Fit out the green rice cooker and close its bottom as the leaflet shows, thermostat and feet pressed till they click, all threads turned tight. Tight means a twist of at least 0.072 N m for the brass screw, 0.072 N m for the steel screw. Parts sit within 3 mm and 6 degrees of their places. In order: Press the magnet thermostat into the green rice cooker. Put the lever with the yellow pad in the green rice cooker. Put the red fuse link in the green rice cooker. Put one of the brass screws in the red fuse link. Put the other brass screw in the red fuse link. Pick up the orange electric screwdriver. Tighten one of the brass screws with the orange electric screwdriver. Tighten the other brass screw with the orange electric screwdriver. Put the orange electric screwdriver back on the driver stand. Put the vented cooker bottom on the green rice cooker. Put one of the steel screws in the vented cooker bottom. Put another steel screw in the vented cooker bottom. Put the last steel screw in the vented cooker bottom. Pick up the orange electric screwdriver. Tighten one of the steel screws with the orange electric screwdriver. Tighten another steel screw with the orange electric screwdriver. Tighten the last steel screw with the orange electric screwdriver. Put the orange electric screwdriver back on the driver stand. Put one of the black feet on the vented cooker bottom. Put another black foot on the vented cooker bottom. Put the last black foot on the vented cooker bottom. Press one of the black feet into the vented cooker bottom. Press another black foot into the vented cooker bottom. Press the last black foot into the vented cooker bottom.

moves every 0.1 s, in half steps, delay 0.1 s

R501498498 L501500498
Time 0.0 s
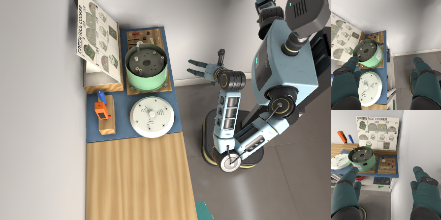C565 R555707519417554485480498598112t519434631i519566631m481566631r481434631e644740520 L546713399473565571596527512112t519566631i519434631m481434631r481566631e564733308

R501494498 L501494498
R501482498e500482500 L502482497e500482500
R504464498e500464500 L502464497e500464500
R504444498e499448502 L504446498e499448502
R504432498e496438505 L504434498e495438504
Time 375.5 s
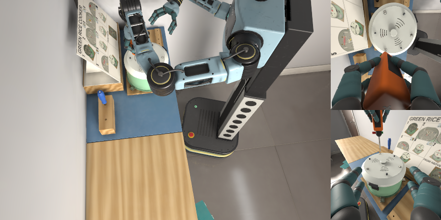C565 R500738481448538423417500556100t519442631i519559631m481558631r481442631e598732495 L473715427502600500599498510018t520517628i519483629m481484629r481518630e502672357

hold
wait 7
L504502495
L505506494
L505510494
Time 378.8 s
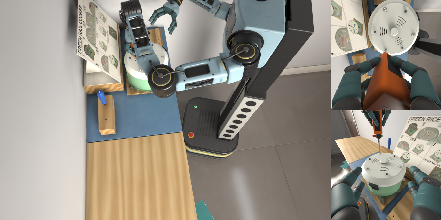C565 R500738481448538423417500556100t519442631i519559631m481558631r481442631e598732495 L474719426502600500599499510018t520517628i519483629m481484629r481518630e502674356

hold
hold
hold
L504508498
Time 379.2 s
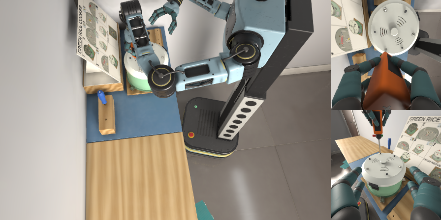C565 R500738481448538423417500556100t519442631i519559631m481558631r481442631e598732495 L474719426502600500599498510018t520517628i519483629m481484629r481518630e502674356

Lt498468479i501549455m501547456
L503506500
hold
L501506498
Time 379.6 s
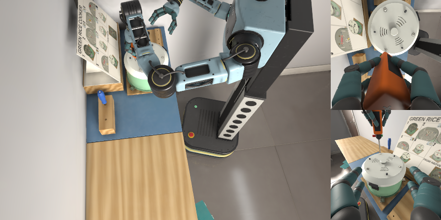C565 R500738481448538423417500556100t519442631i519559631m481558631r481442631e598732495 L474719426501600500599499510018t520517628i519483629m481484629r481518630e502674356

hold
hold
hold
L503508500
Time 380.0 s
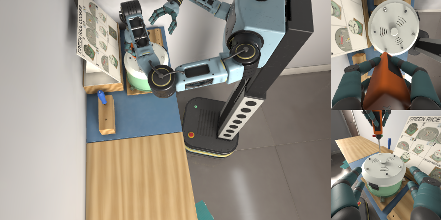C565 R500738481448538423417500556100t519442631i519559631m481558631r481442631e598732495 L474719426502600500599498510018t520517628i519483629m481484629r481518630e502674356

hold
L503506500
hold
L501506498500502500500
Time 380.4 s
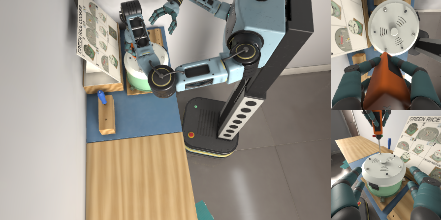C565 R500738481448538423417500556100t519442631i519559631m481558631r481442631e598732495 L474719426501600500599499510018t520517628i519483629m481484629r481518630e502674356

hold
hold
hold
L503508500
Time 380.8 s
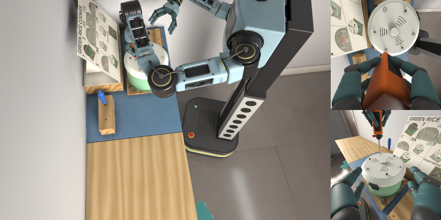C565 R500738481448538423417500556100t519442631i519559631m481558631r481442631e598732495 L474719426501600500600499510018t520517628i519483629m481484629r481518630e502674356

hold
L503506500
hold
L501506498
